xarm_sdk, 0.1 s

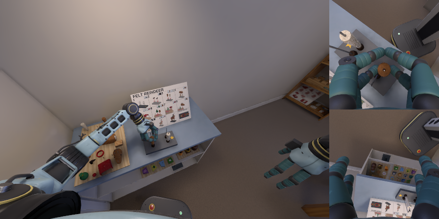R 303 -381 305, 0 1 -100, -71 71 1, 112, tips 19 -66 131, 19 66 131, -19 66 131, -19 -66 131. L 432 120 140, -23 -53 -81, -92 40 0, 0, tips 19 8 128, 19 -6 127, -19 -15 130, -19 16 130. Base. Camera 131 11 727, 67 10 -73, 14 -99 0
right.set_servo_cartesian([302.6, -380.6, 305.4, 179.6, 0.3, -135.0])
right.set_gripper_position(850)
right.move_thumb(18.6, -65.9, 131.1)
right.move_index(18.6, 65.8, 131.2)
right.move_middle(-18.6, 65.8, 131.2)
right.move_ring(-18.6, -65.7, 131.2)
left.set_servo_cartesian([431.7, 120.2, 139.7, 179.8, -35.5, -113.4])
left.set_gripper_position(0)
left.move_thumb(18.6, 7.9, 127.9)
left.move_index(18.6, -6.2, 126.8)
left.move_middle(-18.6, -15.4, 130.1)
left.move_ring(-18.6, 15.8, 129.8)
base.move(0.0, 0.0, 0.0)

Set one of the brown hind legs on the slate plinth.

right.set_servo_cartesian([302.5, -380.7, 305.3, 179.6, 0.2, -135.0])
right.move_thumb(18.6, -65.8, 131.2)
right.move_index(18.6, 65.7, 131.2)
right.move_middle(-18.6, 65.7, 131.2)
left.set_servo_cartesian([431.5, 120.5, 126.2, 179.7, -35.5, -113.3])
left.set_gripper_position(2)
left.move_thumb(18.6, 7.1, 127.1)
left.move_index(18.6, -4.0, 126.1)
left.move_middle(-18.6, -3.4, 125.1)
left.move_ring(-18.6, 3.8, 124.8)
